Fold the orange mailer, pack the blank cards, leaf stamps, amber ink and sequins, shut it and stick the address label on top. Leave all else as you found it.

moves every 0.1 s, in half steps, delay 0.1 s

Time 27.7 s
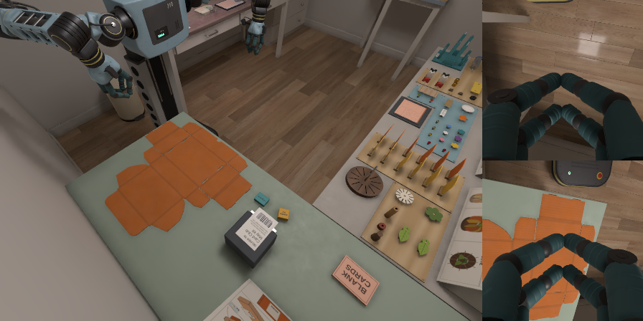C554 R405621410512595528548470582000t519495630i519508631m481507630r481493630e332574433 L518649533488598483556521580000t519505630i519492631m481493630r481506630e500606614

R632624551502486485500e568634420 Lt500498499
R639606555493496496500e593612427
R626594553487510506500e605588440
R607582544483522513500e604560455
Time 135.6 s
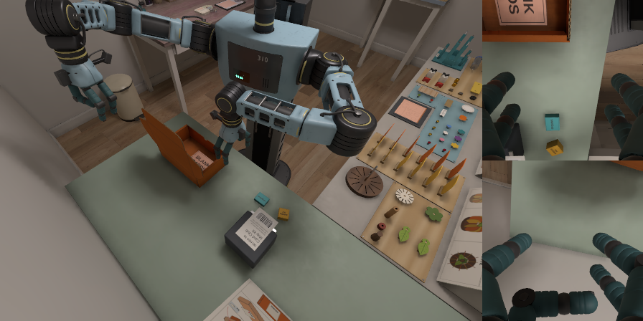C554 R403604372494599488589500454058t519463631i519537631m481537631r481520593e403578450 L495652374500600500567500574093t518555631i519446631m481446631r481554631e564595343

B496515500
B492531500
B488544500
B486551500
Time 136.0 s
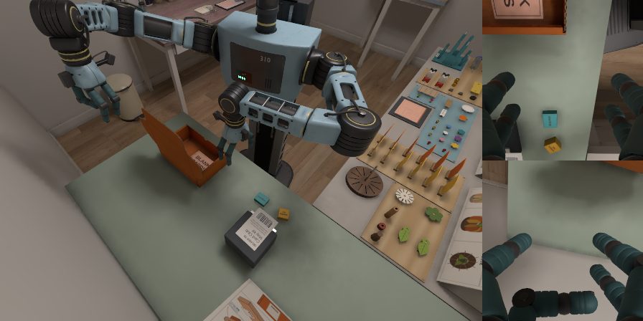C554 R407605371494599488589499454058t519463631i519537631m481537631r481520593e409578448 L499652373501600500567499574093t518555631i519446631m481446631r481554631e571595341

B486552500
B488545500
B491533499
B495517500
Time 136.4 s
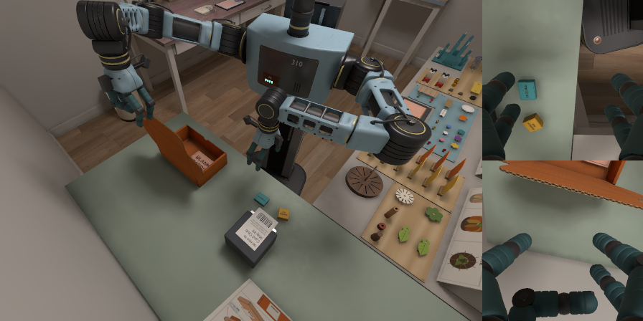C554 R431603365493599488589501454058t519463631i519537631m481537631r481520593e430578444 L523652368499600500567500574093t518555631i519446631m481446631r481554631e592595337

B503505499
B513501496
B525503492
B536505489
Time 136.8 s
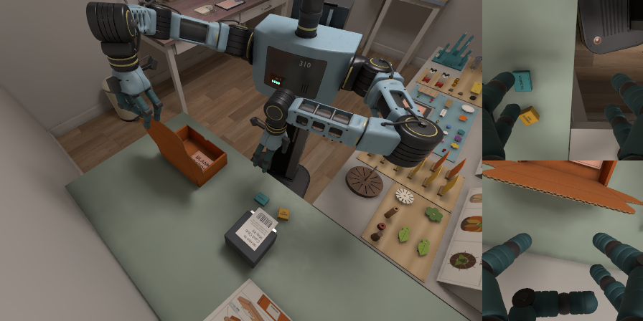C554 R433604364493599487588500453058t519463631i519537631m481537631r481520593e434578441 L525651366500600500568500574093t518555631i519446631m481446631r481554631e594595333

B544507487
B549508486
B550509485
B548508486
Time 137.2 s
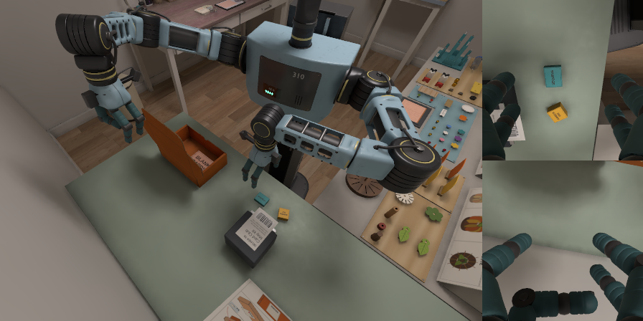C554 R424604351493599488587500450058t519463631i519537631m481537631r481520593e428578429 L516652349500600500570500571093t518555631i519446631m481446631r481554631e585595316

B542507487
B534505490
B524504492
B512502496
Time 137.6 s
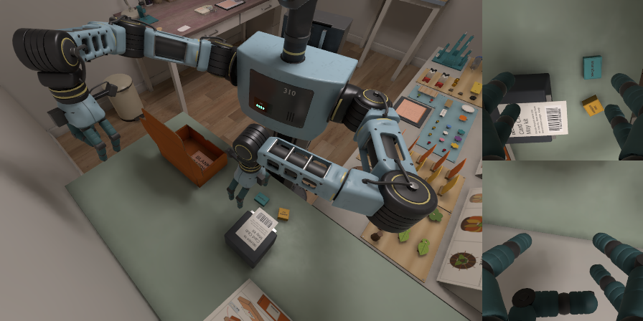C554 R414604339493599488585500447058t519463631i519537631m481537631r481520593e421578417 L506652334500600500573500569093t518555631i519446631m481446631r481554631e574595297

hold
hold
hold
hold
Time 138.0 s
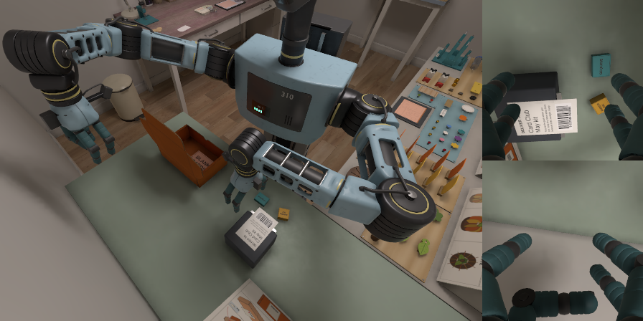C554 R413604338492599488584500446058t519463631i519537631m481537631r481520593e420578415 L505651332500600500573500568093t518555631i519446631m481446631r481554631e572595294

hold
hold
hold
hold
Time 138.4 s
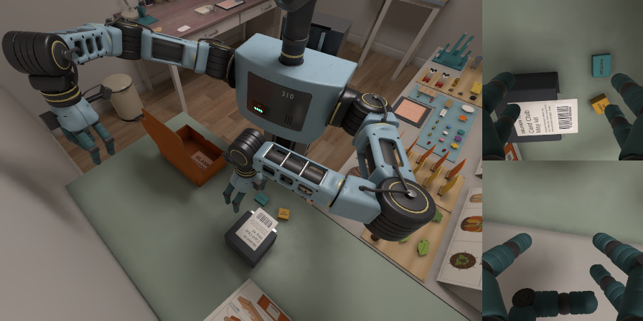C554 R413604337493599488584500446058t519463631i519537631m481537631r481520593e420578415 L505652331500600500573500568093t518555631i519446631m481446631r481554631e572595294

hold
hold
L531502464500488500500t500502500i500497500m500497500r500503500
L558504429500474500500t500507500i500492500m500492500r500508500
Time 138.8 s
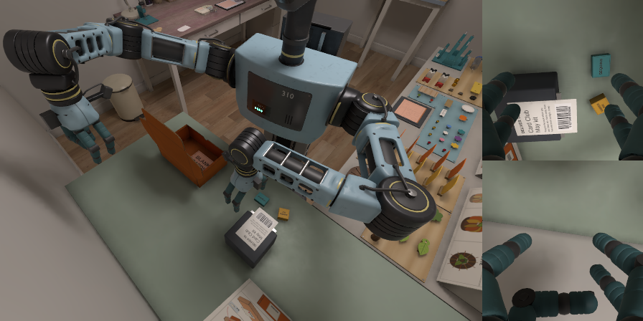C554 R413604337493599488584500446058t519463631i519537631m481537631r481520593e420578415 L505652332500600500573500568093t518555631i519446631m481446631r481554631e572595294

L582504403500464500500t500507500
L589504399500462500500
L589504397500462500500
L585506398499462498500
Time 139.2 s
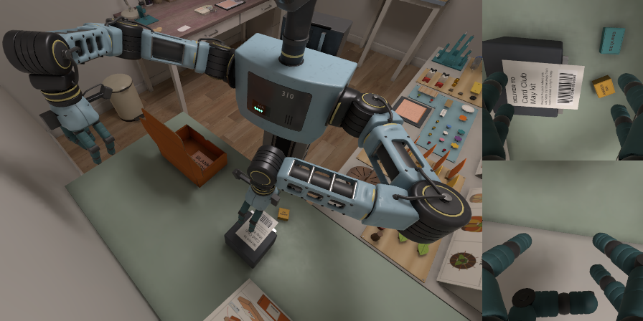C554 R413604337493599488584500446058t519463631i519537631m481537631r481520593e420578415 L516652317500600501560500580107t518562631i519439631m481439631r481561631e589597294

L585506398499462498500
L585506398498462499500
L586504396498462499500
L586504396498462499500e568500532
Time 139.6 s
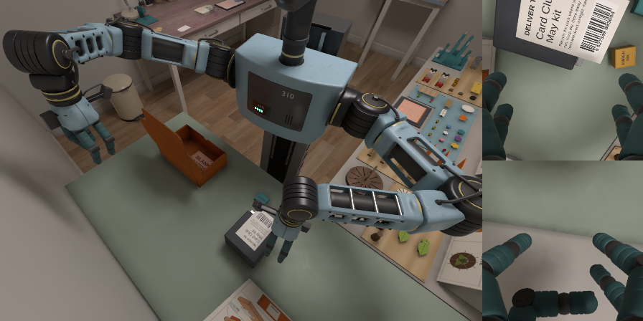C554 R413604337493599488584500446058t519463631i519537631m481537631r481520593e420578415 L531654299500600501540499592108t518562631i519438631m481438631r481562631e608599298

L586504396499462498500
L585504398499462498500
L585504398499462498500
L585504398498462499500
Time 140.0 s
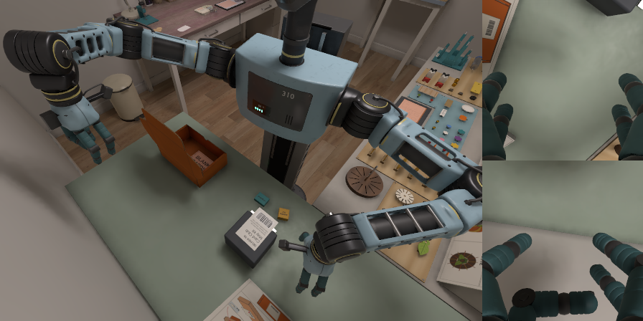C554 R413604337493599488584500446058t519463631i519537631m481537631r481520593e420578415 L546655280500600501518499598108t518562631i519438631m481438631r481562631e619599303

L584506396498462501500
L584506396498462501500
L584504396498462499500
L584502396498462499500
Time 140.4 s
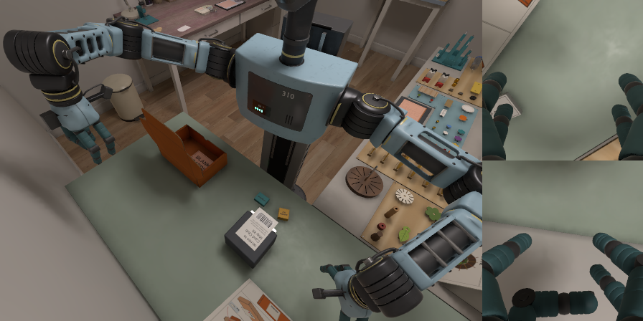C554 R413604337493599488584500446058t519463631i519537631m481537631r481520593e420578415 L561656262499600501495499600108t518562631i519438631m481438631r481562631e623600306

L584504396498462499500
Re501498498 L585506398498462499500e474496483
L583512399498462499500
L576522405498464499500
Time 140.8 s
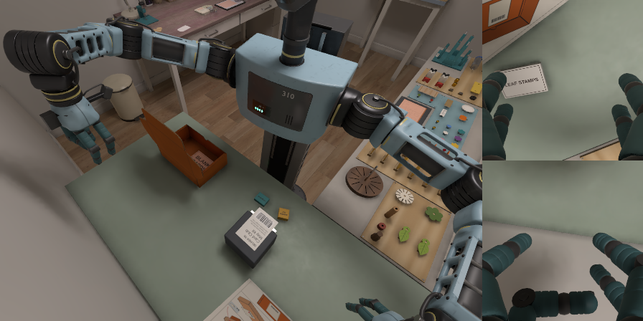C554 R413604337492599488584500446058t519463631i519537631m481537631r481520593e420578415 L575657243499600501472498596108t518562631i519438631m481438631r481562631e621600305

L553556432498474499500
L531586462
L513574486
L503540497
